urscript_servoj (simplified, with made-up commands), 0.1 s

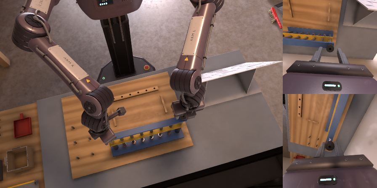R joints 110 12 -129 59 -70 34 -156, 628 -158 311, 0 0 -100, 93 38 0, 29. L joints 106 14 -122 56 -75 28 132, 628 160 304, 0 0 -100, 0 100 0, 50. Torso joints 863. Base. Camera 874 -51 1216, -38 7 -92, 26 97 -3
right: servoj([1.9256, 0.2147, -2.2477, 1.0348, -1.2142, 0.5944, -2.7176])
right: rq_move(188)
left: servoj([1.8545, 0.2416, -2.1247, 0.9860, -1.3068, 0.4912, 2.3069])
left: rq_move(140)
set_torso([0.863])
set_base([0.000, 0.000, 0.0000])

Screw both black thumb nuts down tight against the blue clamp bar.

right: servoj([1.9245, 0.2149, -2.2486, 1.0343, -1.2134, 0.5943, -2.7183])
right: rq_move(255)
left: servoj([1.8498, 0.2396, -2.1259, 0.9812, -1.3046, 0.4909, 2.3051])
left: rq_move(163)
set_base([0.000, 0.000, 0.0002])
